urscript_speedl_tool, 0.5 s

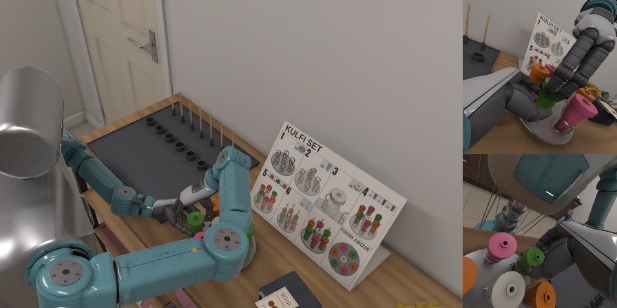R -96 962 803, -1 100 1, -100 -1 -5, 48, tips 15 15 125, 21 78 125, 4 78 125. L -99 1016 811, 68 34 -65, -69 0 -72, 16, tips 16 -26 124, 17 -68 126, 6 -44 63. Base. Camera 1083, 0 67 74, 100 -1 0

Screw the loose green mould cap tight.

speedl(in_tool([-0.001, 0.001, 0.005, 0.01, -0.01, 0.64]), a=5) # right
rq_move(177) # right
set_thumb([0.001, 0.020, -0.003]) # right
set_index([-0.001, -0.015, -0.002]) # right
set_middle([0.001, -0.008, -0.001]) # right
speedl(in_tool([0.000, 0.000, 0.000, 0.00, 0.00, 0.00]), a=5) # left
rq_move(253) # left
set_thumb([0.000, 0.000, 0.000]) # left
set_index([0.000, 0.000, 0.000]) # left
set_middle([0.000, 0.000, 0.000]) # left
set_base([0.000, 0.000, 0.000])
